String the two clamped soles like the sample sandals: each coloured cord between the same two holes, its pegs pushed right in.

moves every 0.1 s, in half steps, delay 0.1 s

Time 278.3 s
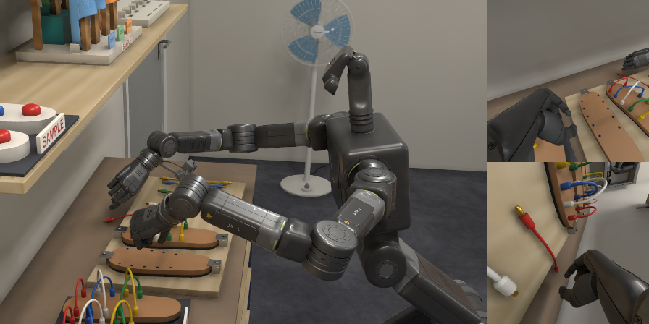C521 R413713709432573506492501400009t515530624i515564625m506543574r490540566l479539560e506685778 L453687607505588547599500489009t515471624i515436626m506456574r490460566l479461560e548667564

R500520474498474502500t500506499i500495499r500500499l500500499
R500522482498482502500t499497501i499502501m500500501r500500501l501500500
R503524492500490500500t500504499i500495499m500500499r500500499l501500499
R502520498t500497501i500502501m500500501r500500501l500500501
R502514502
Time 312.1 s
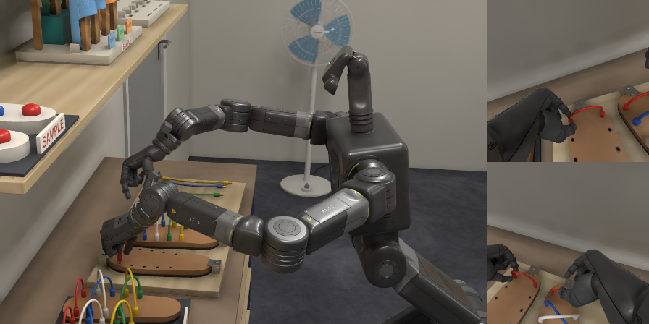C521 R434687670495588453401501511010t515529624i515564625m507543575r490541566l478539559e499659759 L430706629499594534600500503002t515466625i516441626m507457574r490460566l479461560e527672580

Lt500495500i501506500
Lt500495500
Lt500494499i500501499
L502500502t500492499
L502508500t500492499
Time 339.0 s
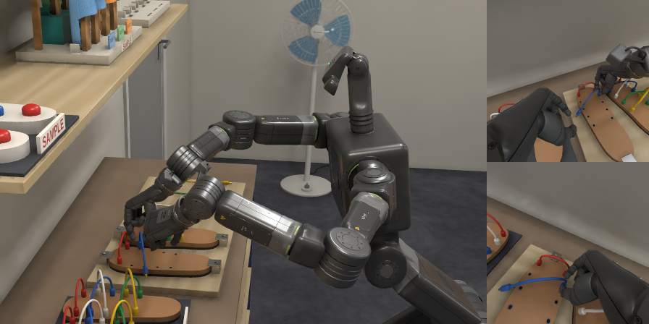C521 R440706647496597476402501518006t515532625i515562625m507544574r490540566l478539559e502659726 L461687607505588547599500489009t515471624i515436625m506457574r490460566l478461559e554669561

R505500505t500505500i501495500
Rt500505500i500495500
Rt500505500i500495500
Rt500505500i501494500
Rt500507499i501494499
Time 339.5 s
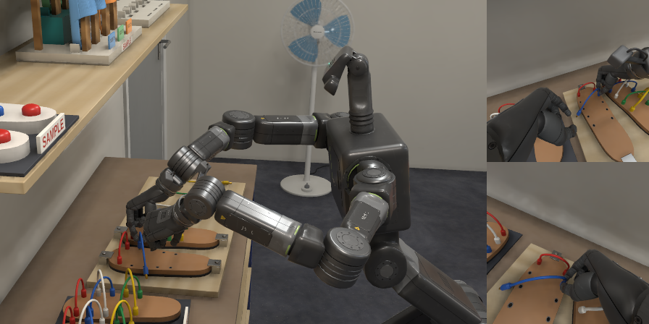C521 R440706647496597476402500518000t515538625i516556626m506544574r490540566l478539559e501660727 L461687607505588547599500489009t515471624i515436625m506457574r490460566l478461559e554669561

Rt500508499i501493498
R501506504t500506498i501495498
R501514506t501516494i503484494m500500498r500500498l501501499
R503522506t501517493i503482493m500500497r500500497l501500497
R503526504t500511496i501488496m500500497
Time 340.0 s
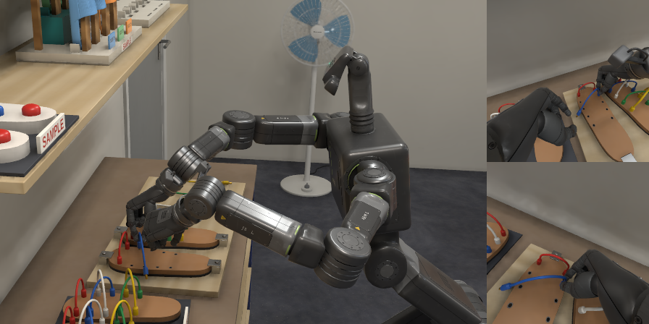C521 R440706647496597476402500518000t516539625i517555626m506544574r490540566l479539559e501660727 L461687607505588547599500489009t515471624i515436625m506457574r490460566l478461559e554669561

R501530504m500500497r500500497l500500498
R499532504r500501498l500501499
Ri502489497m500500499
R503524504
R505524507
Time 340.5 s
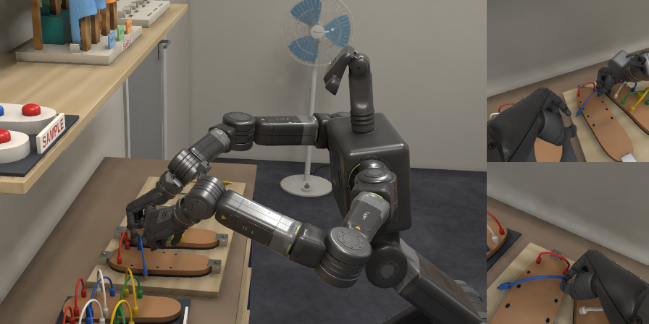C521 R440708648495597475402500518000t516538625i516554626m507544570r490541562l479540556e501661727 L461687607505588547599500489009t515471624i515436625m506457574r490460566l478461559e554669561

R507524505
R510524501
R510524499
R508524497
R506524497
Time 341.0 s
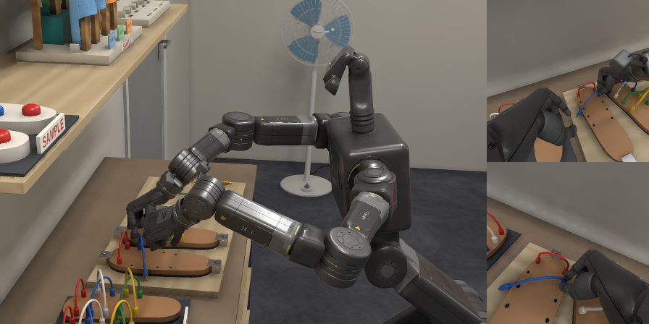C521 R440708648495597475402499518000t516537625i517553626m507544570r490541562l479540556e501661728 L461687607505588547599500489009t515471624i515436625m506457574r490460566l478461559e554669561

R504524499
R502524500
R504516501
R504504501
R504502501
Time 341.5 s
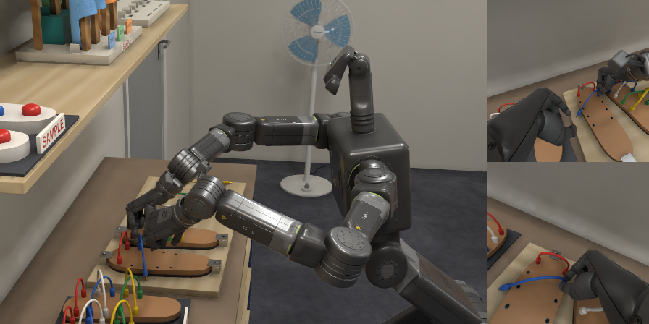C521 R440708648495597475402500518000t516537625i517553626m507544570r490541562l479540556e501661727 L461687607505588547599500489009t515471624i515436625m506457574r490460566l478461559e554669561

hold
R506504501
hold
hold
Rt500512497i501491497
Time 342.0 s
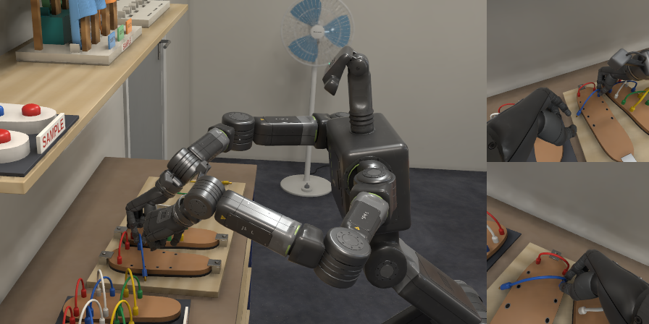C521 R440708648496597476402500518000t516537625i517553626m507544570r490541562l479540556e501661727 L461687607505588547599500489009t515471624i515436625m506457574r490460566l478461559e554669561

Rt500507497i500496498m500500502r500500502l500500501
Rt499498499i499505500m500500503l500500502
Rt499493499i498511500m500500504
Rt499493499i498514499r500500502l500500502
Ri499512498
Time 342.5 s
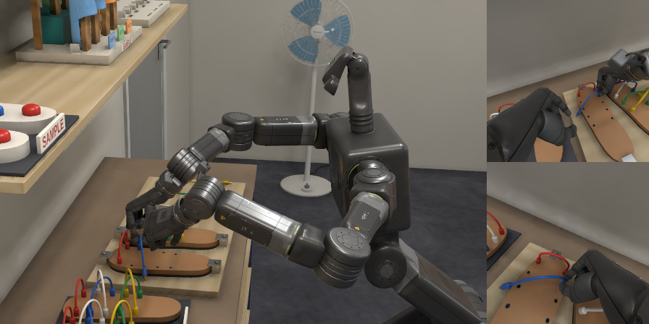C521 R440708647496597476402500518002t515533625i516558627m507544573r490541564l479540558e501661727 L461687607505588547599500489009t515471624i515436625m506457574r490460566l478461559e554669561

Rt500497500i499505499r500500502
Ri500501500r500499501l500499501
Ri500499501
hold
hold
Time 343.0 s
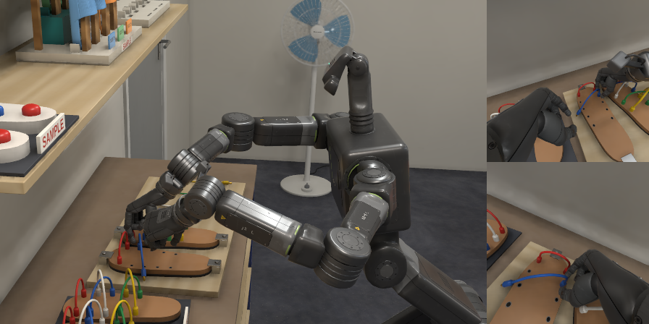C521 R440709647496597476402501518010t515529625i515565625m507544574r490540566l478539560e501661727 L461687607505588547599500489009t515471624i515436625m506457574r490460566l478461559e554669561

hold
R504494503
R503476504e502484498
R505456511e501472506
R511442524494498501500e495470536
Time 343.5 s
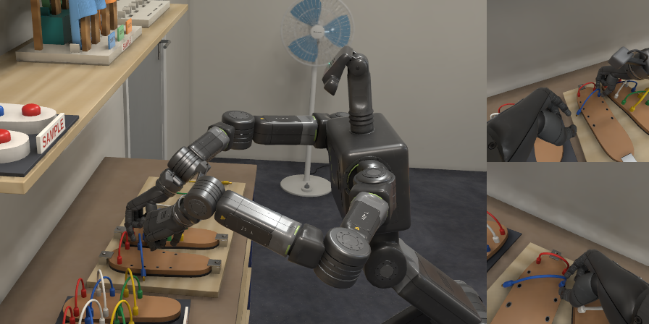C521 R440706648496597476402500518010t515529625i515564626m507544574r490540566l478539560e501660728 L461687607505588547599500489009t515471624i515436625m506457574r490460566l478461559e554669561

R519438541488496502500
R528438564479494503500
R538446578473492502500
R538454576473492502500
R532464561478492501500e507502600 L502498502498500500500
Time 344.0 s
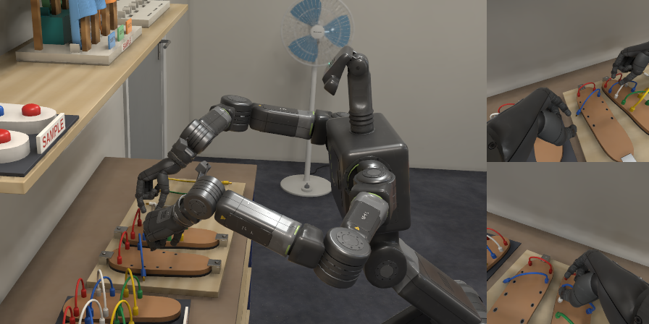C521 R447691661495592461401500514010t515529625i515564626m507544574r490540566l478539560e499654749 L461687607505588547599500489009t515471624i515436625m506457574r490460566l478461559e554669561

R519478535486496500500 L497498506490496499500
L490496513480492497500
L485496520472488496500
L483496522468486496500
L482494526466484497500
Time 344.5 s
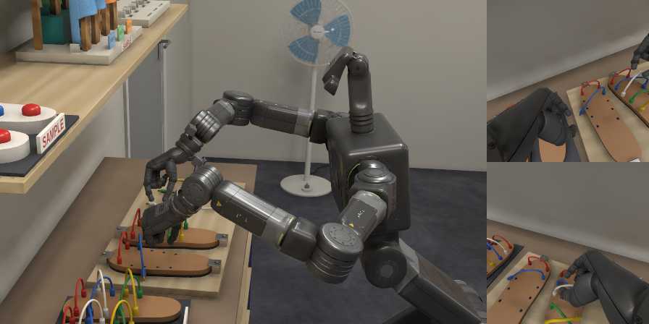C521 R450687666495588453401500511010t515529625i515564626m507544574r490540566l478539560e500655762 L458687609504594533600497496009t515471624i515436625m506457574r490460566l478461559e550668563

L482496526464484497500e452476526
L482504526466484495500e450478530
L480516526470486496500e454486530
L478538525474488497500
L478556525478492499500
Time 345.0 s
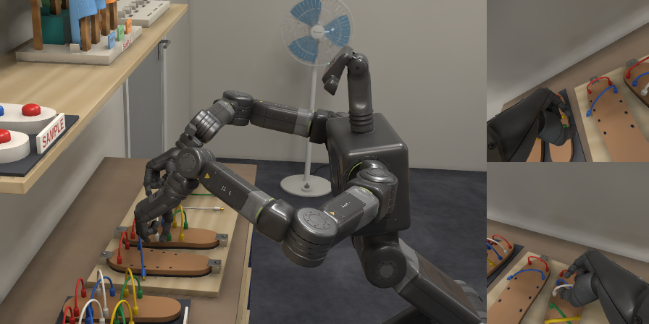C521 R450687667495588453401501511010t515529625i515564626m507544574r490540566l478539560e500654762 L453690614504600505599495511009t515471624i515436625m506457574r490460566l478461559e538663570

L478568525480492497500
L478568525482492498500
L481560522484492498500
L485548518488494500500
L492526511492498501500
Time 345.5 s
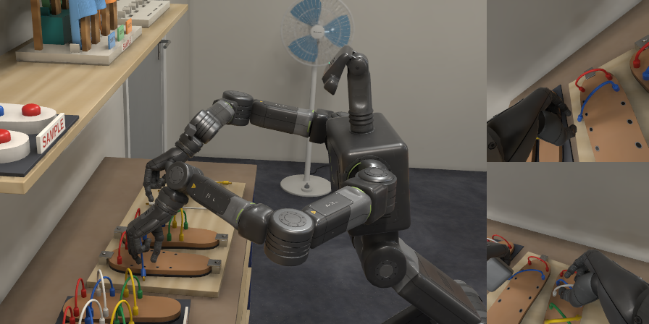C521 R450687666495588453401501511010t515529625i515564626m507544574r490540566l478539560e500654762 L447707619507599490598495519009t515471624i515436625m506457574r490460566l478461559e529667577

L499508506
hold
hold
L500510500
L500522500e500504500
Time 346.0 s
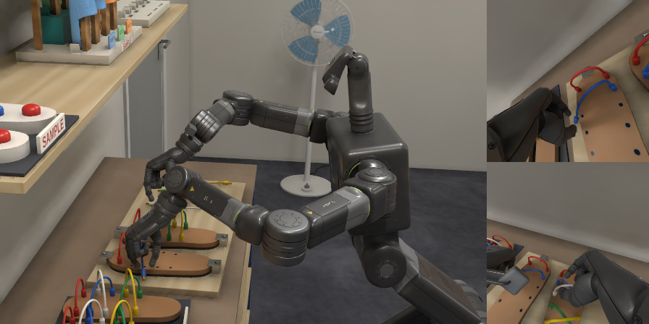C521 R450687666495588453401501511010t515529625i515564626m507544574r490540566l478539560e500654762 L446710620506599487598496519009t515471624i515436625m506457574r490460566l478461559e527668579

L500528500
L498524502
L500516502
hold
Lt501500500
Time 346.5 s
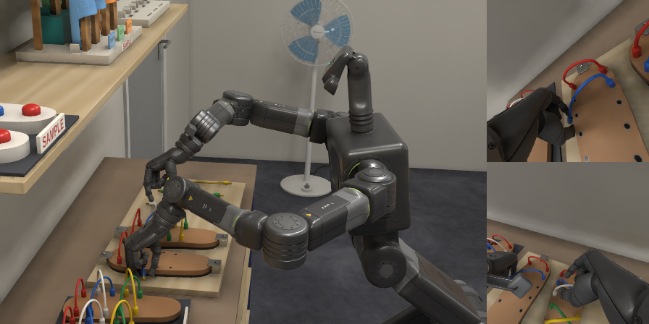C521 R450687666495588453401501511010t515529625i515564626m507544574r490540566l478539560e500654762 L446716620507599487598496519009t514471624i515436625m506457574r490460566l478461559e527670579

hold
Lt501498500i500501500
Lt501496500i500503500
hold
Lt501496500i500504500
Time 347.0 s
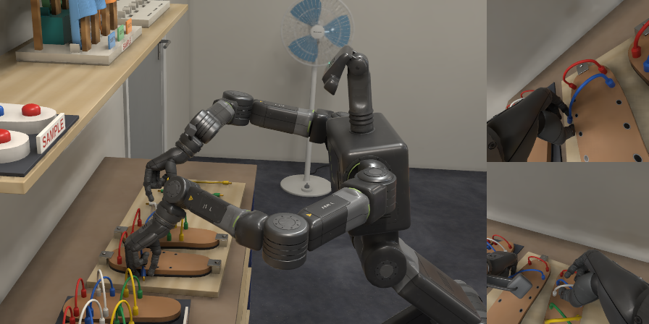C521 R450687666495588453401501511010t515529625i515564626m507544574r490540566l478539560e500654762 L446716620506599487598496519006t514468624i515437625m506457574r490460566l478461559e527670579

Lt500497500i500504500
Lt500497500i500504500
Lt501497500i501504500
Lt501497499i500503499
Lt502490496i502510496m500500498r500500498l501500498
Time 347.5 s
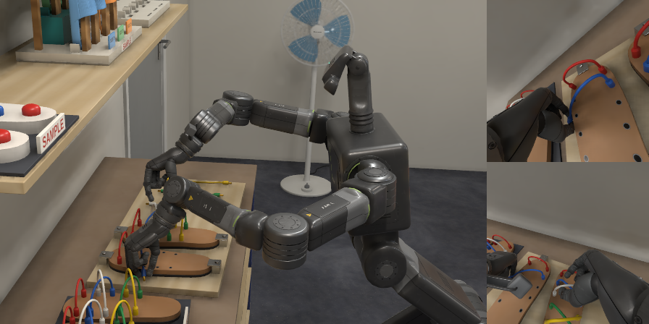C521 R450687667495588453401501511010t515529625i515564626m507544574r490540566l478539560e500654762 L446716620506599487598496519001t514466624i516441626m506457574r490460566l478461559e527670579

Lt503483494i503516493m501500497r500500497
Lt502481493i503517493l501499497
Lt502485495i502514495m500500497r500500497
Lt502492497i501508497m500500497r500500497l501500498
Lt502494498i501506498m500500497l500500498
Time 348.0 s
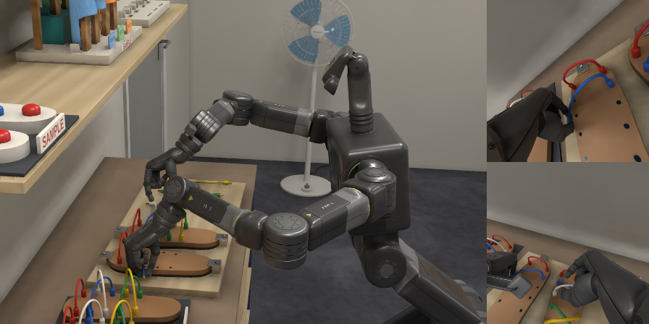C521 R450687666495588453401501511010t515529625i515564626m507544574r490540566l478539560e500654762 L446716620506599487598496519000t514464623i516443625m506457570r490460562l479460556e527670579

Lm500500497r500500497l500500498
Lm500500497l500500498
L502494502502500500500m500500497r500499497l500499498
L502478502508500501500
L502460502514502502500m500500497r500499498l500499498
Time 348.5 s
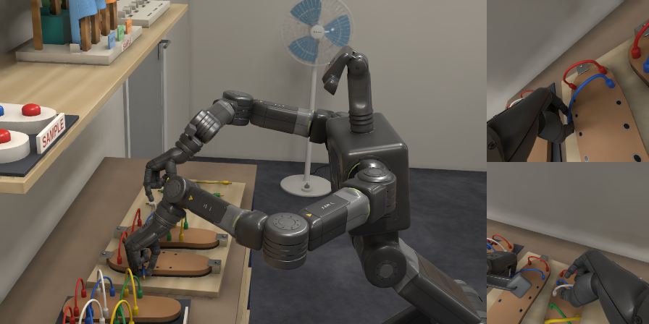C521 R450687666495588453401501511010t515529625i515564626m507544574r490540566l478539560e500654762 L446715620507599489598496519000t515464623i516442625m507456566r490459558l479460553e527670579

L504450503522504505500
L504448503527506506500
L504464503529506506500m500499499r499499499l500499499
L502480502534506505500
L501492504536506505500
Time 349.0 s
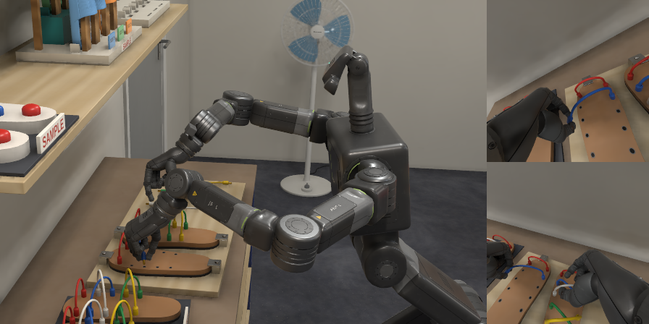C521 R450687666495588453401501511010t515529625i515564626m507544574r490540566l478539560e500654762 L446705621503599510599496514000t515464623i516442625m507456563r490458557l478458551e532669574

L501496504535506507500
L503500506535506507500
L503500504537506507500e529516482
L501502504535506507500
L501506504533506507500
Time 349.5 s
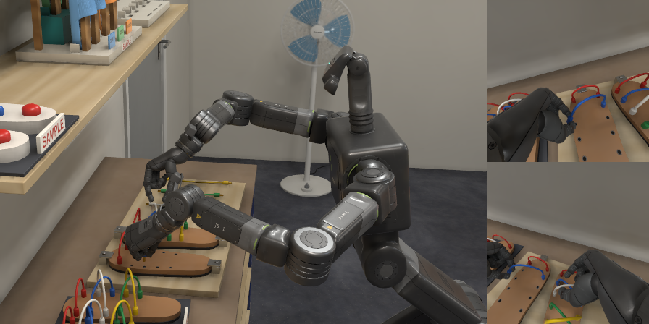C521 R450687666495588453401501511010t515529625i515564626m507544574r490540566l478539560e500654762 L446705623499591542600497507001t515464623i516442625m507455563r490458556l478458551e539674569

L501512506531506506500
L501516504525504505500
L501512504
L503502504504500501500
hold
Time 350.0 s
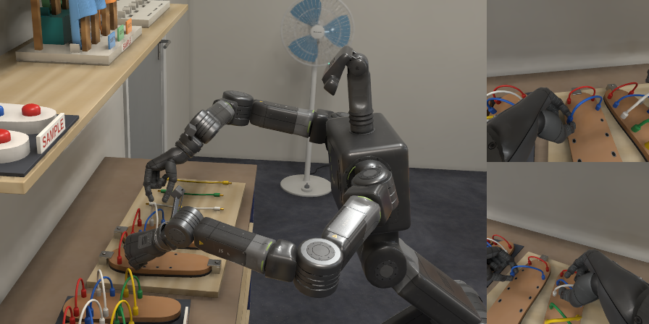C521 R450687666495588453401501511010t515529625i515564626m507544574r490540566l478539560e500655762 L445708624498580560600500503001t515464623i516442625m507455563r490458556l478458551e544679567

hold
L501502504499502508500
L503506508500502512500
L503504506501502510500
L503500504
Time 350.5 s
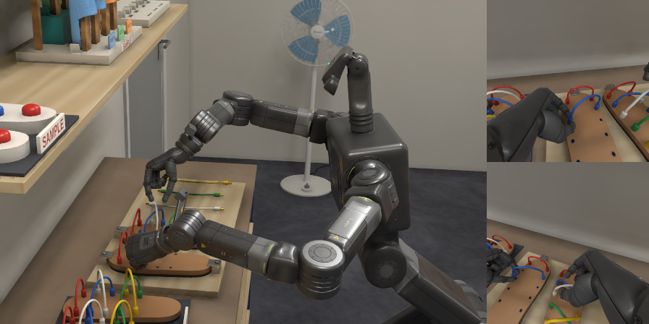C521 R450687666495588453401501511010t515529625i515564626m507544574r490540566l478539560e500654762 L446709625495580560600505502001t515464623i516442625m507455563r490458556l478458551e545680567

L502502502
L502506502
L502508502
L502508502
L502506502
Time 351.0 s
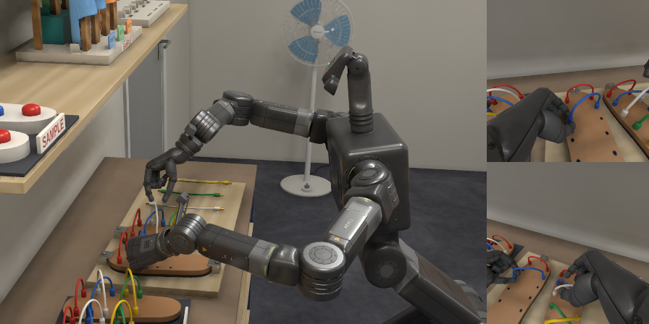C521 R450687666495588453401501511010t515529625i515564626m507544574r490540566l478539560e500654762 L446711625494579560600506502001t515464623i516442625m507455563r490458556l478458551e546681567

hold
Lt500491498i501509497r500499499
Lt500489497i501511496
Lt501485495i503515494r500499500
L504500499t502477490i505523489
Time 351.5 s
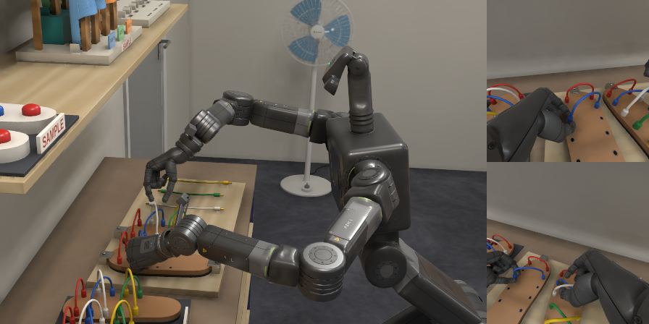C521 R450687667495588453401501511010t515529625i515564626m507544574r490540566l478539560e500655762 L446711626494579561600506502000t516464624i516443625m507455563r490457556l478458551e546681567

L504500497t502473488i505527487
L504504497
L504508497
L504512497i505527486
L504516497
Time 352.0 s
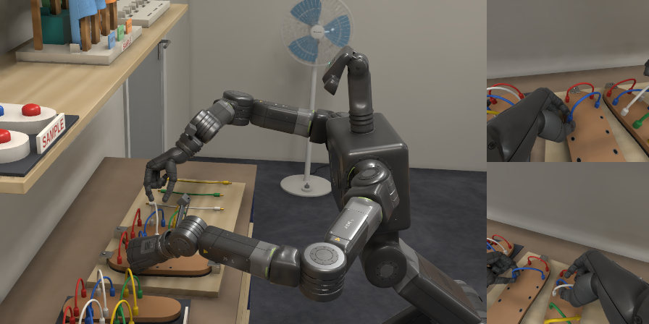C521 R450687667495588453401501511010t515529625i515564626m507544574r490540566l478539560e500654762 L446711625494579561600507502000t516463623i517443625m507455563r490457556l478458551e546681566

L505518495
L505520495
L505516495
L507516495
hold
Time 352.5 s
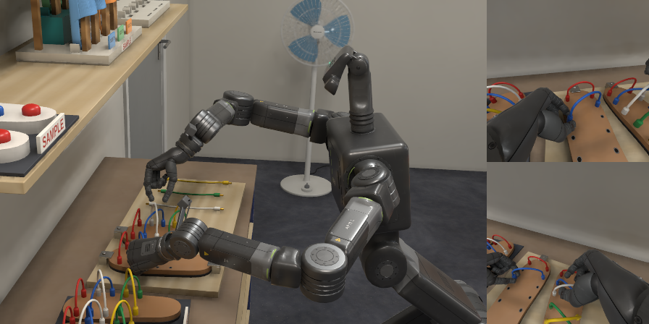C521 R450687667495588453401501511010t515529625i515564626m507544574r490540566l478539560e500655762 L446712625493579561600507502000t517462623i517443625m507455563r490457556l478458551e546682566

L508516497
L506516499
L504514499
L502510500
L500506500
L500504500
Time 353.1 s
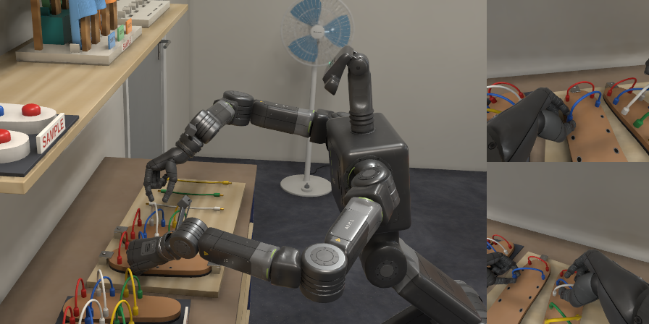C521 R450687667495588453401501511010t515529625i515564626m507544574r490540566l478539560e500655762 L446712625493579561600507502000t516462623i517443625m507455563r490457556l478458551e546682566

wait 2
Lt500487495i502515494
Lt501500500i500501500
Lt500501500i500499500
Lt500501500i500498500
Lt499501500
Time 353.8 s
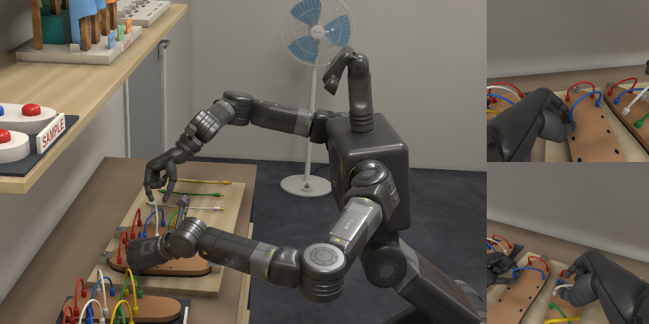C521 R450687666495588453401501511010t515529625i515564626m507544574r490540566l478539560e500655762 L446712625494579561600506502001t517464624i516442625m507455563r490457556l478458551e546682567

hold
L502500502496500497500t498502500
L502496502490500497500
L501490504486498496500
L501484506482498498500t497502500
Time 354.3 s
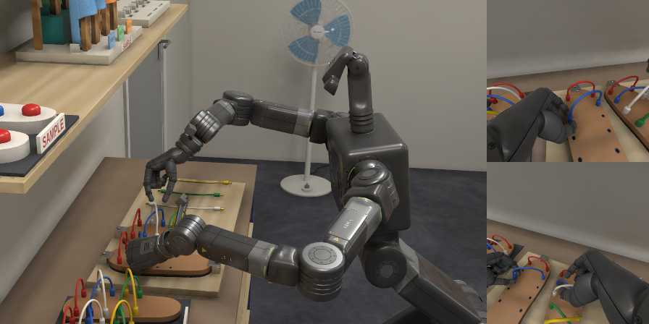C521 R450687667495588453401501511010t515529625i515564626m507544574r490540566l478539560e500655762 L446712625495582557600505502002t518465623i516440625m507455563r490457556l478458551e545681567

L501480506482498498500t499500500i500500499
L501478506482500496500
L501478506480500495500t501499500
L501480506480498495500t499502501i499498501m500501511r500503510l501503509e481476509
L501480506482498496500t500497500i500502500r500503509l501503508
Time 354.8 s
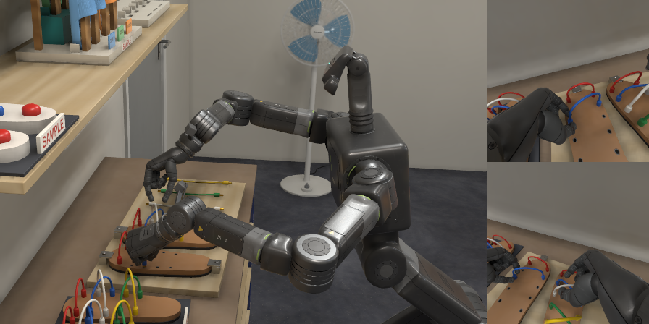C521 R450687666495588453401501511010t515529625i515564626m507544574r490540566l478539560e500654762 L446708625497590543600502503003t516466623i516440624m507455563r490457556l478458551e541677568

L501482504484500498500t500490497i501509497m500500506r500501505l501501504
L501488504488500498500t499502501i499499501m499500502r500500502l500500502
Lt499505501m499500502r500500502
Lt500508502i499494502r500500502
Lt500503500r500500501
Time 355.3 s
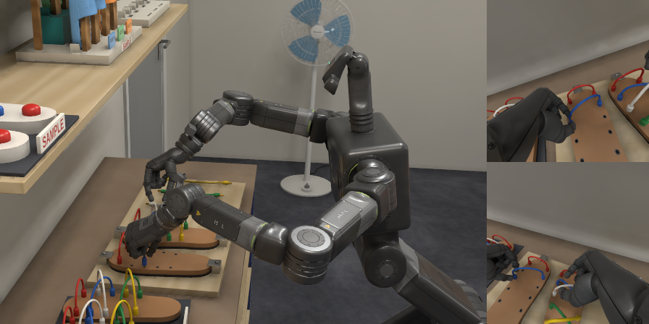C521 R450687666495588453401501511010t515529625i515564626m507544574r490540566l478539560e500654762 L445706626499594534600500503004t515467624i515439626m506457573r490460566l479461559e538673570

Lt500501500i500499500
L502500500t500494500i501506500
L502504500t500495500
L504504501t500495500i500506500
Lt500495500i500506500
Li500506500
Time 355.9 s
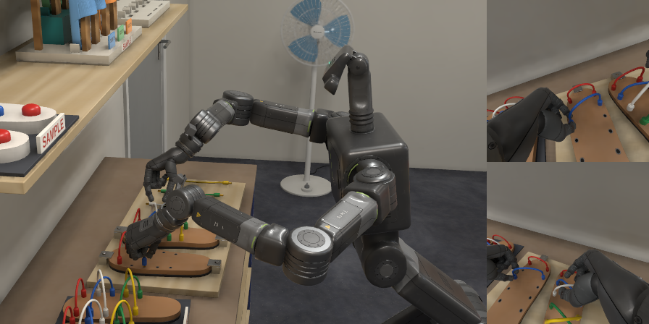C521 R450687666495588453401501511010t515529625i515564626m507544574r490540566l478539560e500654762 L446707625499594534600500503000t515464624i516443626m506456574r490460566l479461559e538674570

Lt500496500i501506499
Lt500494500i500502499
Lt500493500
L502504500t500492499
L502510498t501491496i502513496m500500499r500500499
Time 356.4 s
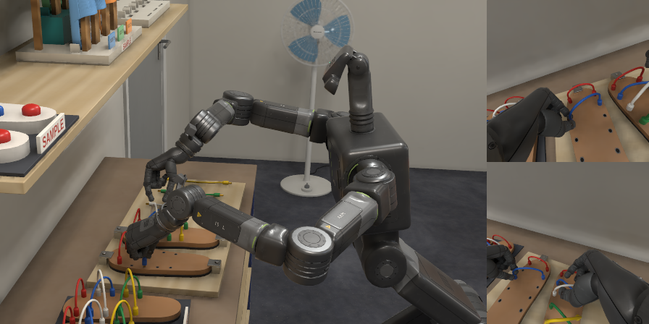C521 R450687667495588453401501511010t515529625i515564626m507544574r490540566l478539560e500654762 L446706625499594534600500503000t515460626i516443627m506456574r490460566l479461559e539674570

L503518496m501500498r500500498l500500499
L503524496m501500497r500500497l500500498
L503528496m500500497
L500530498l501499498
L500530498r500499499
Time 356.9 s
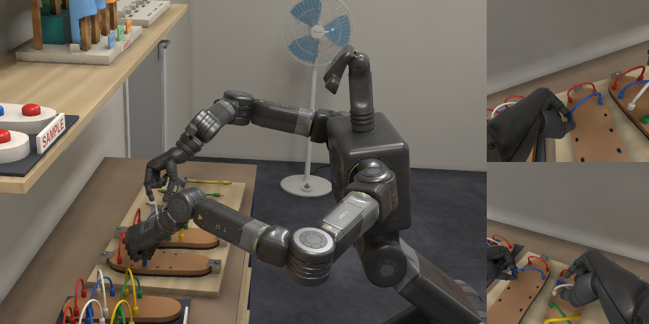C521 R450687667495588453401500511010t515529625i515564626m507544574r490540566l478539560e500654762 L446707625497594535600502503000t516462625i516446626m507456571r490460563l478461558e539674570

L502524498
L506522497
L509522495
L510522497
L510522499
L510522501
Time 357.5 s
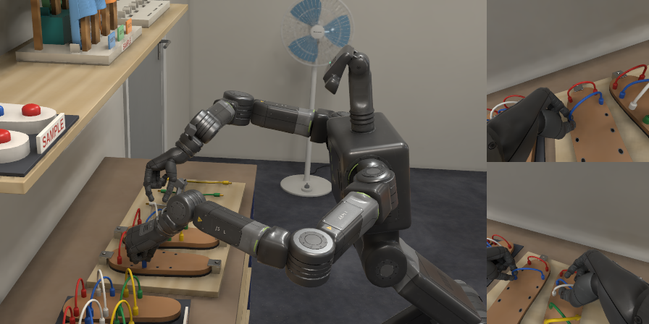C521 R450687667495588453401501511010t515529625i515564626m507544574r490540566l478539560e500655762 L445708625497594535600502503000t516462625i516446626m506456571r490459562l479460556e539675570

L508522503
L506522503
L502522500
L502516500
L504504503
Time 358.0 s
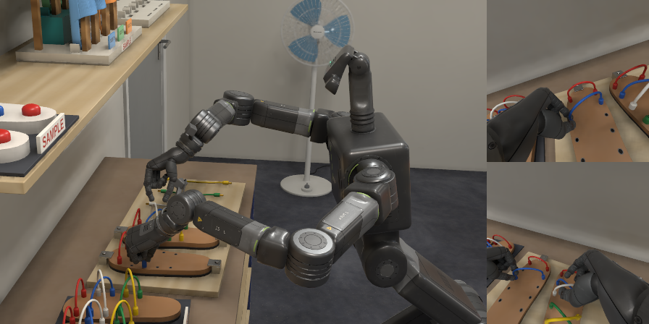C521 R450687667495588453401500511010t515529625i515564626m507544574r490540566l478539560e500654762 L445708625497594535600502503000t516462625i516446626m506456571r490459562l479460556e539675570

L504500503
L506500503
hold
hold
Lm500500499
R504498503 Lt500491497i501509497
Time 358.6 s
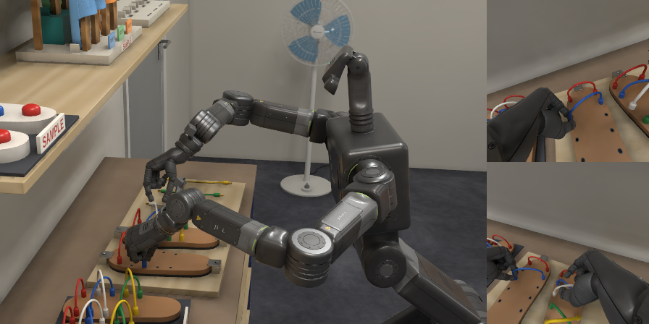C521 R450687666495588453401501511010t515529625i515564626m507544574r490540566l478539560e500654762 L445708625498594534600501503000t515462625i516446626m506456571r490459562l479460556e539675570

Lt500498499i500502499m500500501r500500501l500501501
Lt499506499i499493499m500500504r500500502l500500502
Lt500509499i499491499m500501503l500500502
Lt500510500i499491499m500500502r500500502l500500502
Lt500505500i499493499m500500501
Li500497500
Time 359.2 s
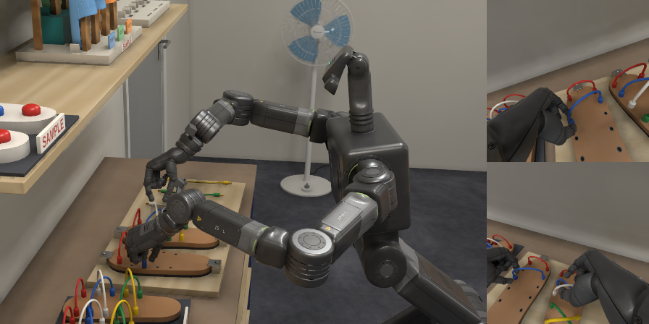C521 R450687666495588453401501511010t515529625i515564626m507544574r490540566l478539560e500654762 L446709625499594534600500503008t515470624i515437625m506457573r490459565l479460559e539675570

Lr500501501
Li500501501
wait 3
R500498512505492505500 L500478498
R497498522511482510500 L503458492
R496496530516476514500 L514444486502502500500
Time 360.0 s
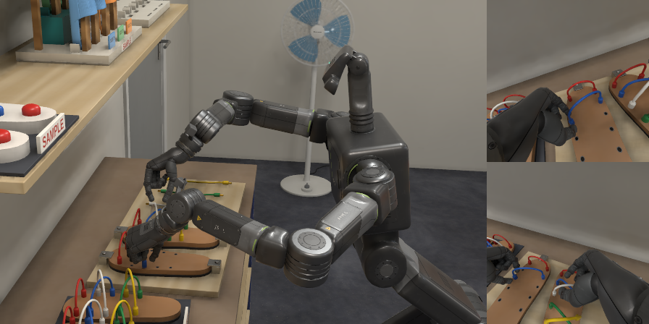C521 R450687667495589454400499509010t515529625i515564626m507544574r490540566l478539560e500654763 L446707625499594534600500503009t515471624i515436626m506457574r490460566l479461559e539674570

R495496534518474517500 L528444475504504501500
R495496536520472517500 L548448462508508499500
R497498536520472517500 L563456452510512499500
R497496534520472517500 L570460447512512500500
R495496536520472517500 L570462447512512500500
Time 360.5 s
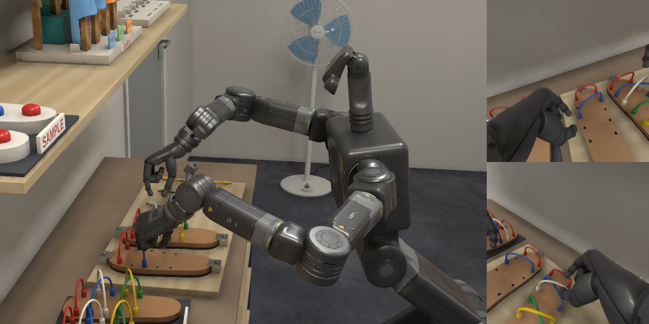C521 R448687676492594468402486484010t515529625i515564626m507544574r490540566l478539560e502653771 L454694616501592539600500498009t515471624i515436626m506457574r490460566l479461559e548671564

R495498536520472517500 L563468454512512500500
R495500536520472517500 L551474465508510499500
R495498538520472515500 L531484480504506499500
R497498538518472515500e511492526
R497498536518472517500e512492528 Le500494500
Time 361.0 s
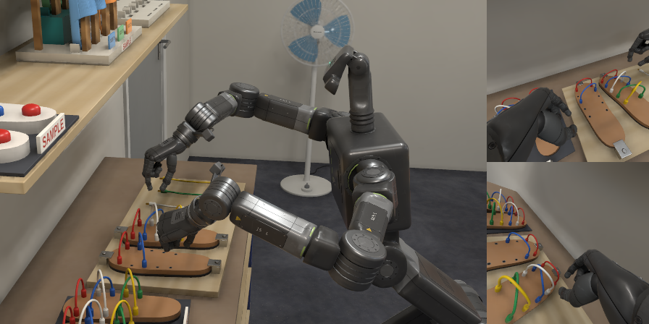C521 R447687685484597483413478457010t515529625i515564626m507544574r490540566l478539560e505652778 L469687605505588546599501489009t515471624i515436626m506457574r490460566l479461559e562669558

R497500536520472517500
R497502538520470517500
R497510540520470517500
R496520542520472517500
R496530542520472517500
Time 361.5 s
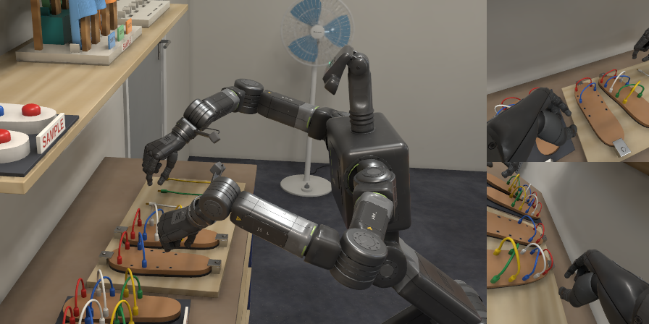C521 R445688695472596495431477432010t515529625i515564626m507544574r490540566l478539560e509652786 L469687605505588547599500489009t515471624i515436626m506457574r490460566l479461559e562668558

R496536544520472517500
R496534546518472517500
R496534546520472517500
R496536546520472517500
R496534544520472517500e517508526
